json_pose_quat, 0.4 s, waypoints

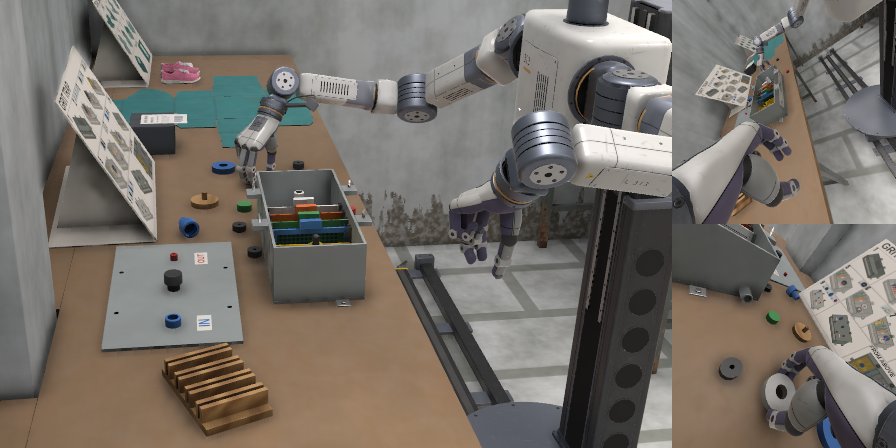R 605 -409 16, 0 0 -100, 72 69 0, 48, tips 15 14 124, 24 77 125, 6 77 125, -10 40 62, -21 40 56. L 380 481 219, 1 0 -100, -26 96 0, 35, tips 15 -22 125, 24 -71 125, 6 -72 126, -10 -40 66, -21 -39 59. Base. Camera 792 1525 752, -17 -90 -40, -98 18 3
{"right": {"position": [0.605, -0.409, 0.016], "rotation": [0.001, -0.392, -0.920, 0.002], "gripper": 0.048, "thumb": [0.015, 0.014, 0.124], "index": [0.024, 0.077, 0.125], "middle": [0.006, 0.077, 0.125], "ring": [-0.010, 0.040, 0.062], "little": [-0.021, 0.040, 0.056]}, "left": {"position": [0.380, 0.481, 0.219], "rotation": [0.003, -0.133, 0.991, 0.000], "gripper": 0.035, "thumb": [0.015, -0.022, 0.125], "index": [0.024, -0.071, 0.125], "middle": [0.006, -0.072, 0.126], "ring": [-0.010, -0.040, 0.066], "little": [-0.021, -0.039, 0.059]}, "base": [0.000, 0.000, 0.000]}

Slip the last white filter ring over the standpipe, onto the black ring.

{"right": {"position": [0.601, -0.378, 0.046], "rotation": [-0.001, -0.394, -0.919, 0.002], "gripper": 0.034, "thumb": [0.016, 0.032, 0.121], "index": [0.023, 0.068, 0.124], "middle": [0.006, 0.066, 0.123], "ring": [-0.010, 0.041, 0.058], "little": [-0.021, 0.040, 0.053]}, "left": {"position": [0.380, 0.481, 0.220], "rotation": [0.002, -0.129, 0.992, 0.001], "thumb": [0.015, -0.021, 0.125], "index": [0.024, -0.072, 0.126]}}
